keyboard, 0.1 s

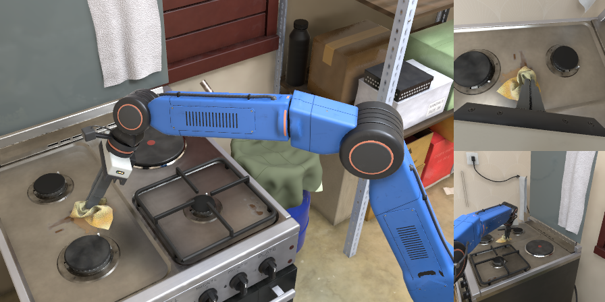R -319 874 881, -48 87 -14, -28 0 96, 2. Camera 1732, 0 63 78, 100 0 0

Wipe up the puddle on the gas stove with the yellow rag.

> d1 s13 z3
